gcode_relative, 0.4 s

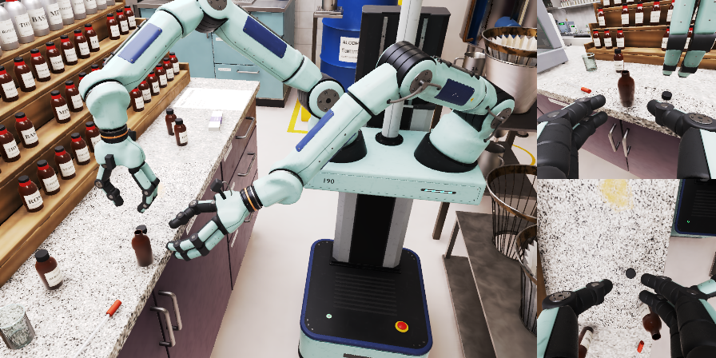R 479 -651 100, 0 0 -100, 0 100 0, 44, tips 0 -34 177, 15 32 178, -15 32 178. L 546 -508 68, 35 -85 -39, -92 -39 0, 66, tips 0 45 177, 15 -43 178, -15 -43 178. Camera 1229 -157 722, -81 -16 -56, -18 98 -1

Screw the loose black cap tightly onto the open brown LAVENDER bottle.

T1 G91 G1 X0.4 Y7.4 Z-48.2 A0.0 B0.0 C0.0 S35.4
T1 M100 (thumb) 0.0 1.7 0.0
T1 M100 (index) 0.0 -0.5 0.0
T1 M100 (middle) 0.0 -0.5 0.0
T2 G91 G1 X0.0 Y0.0 Z0.0 A0.0 B0.0 C0.0 S66.3
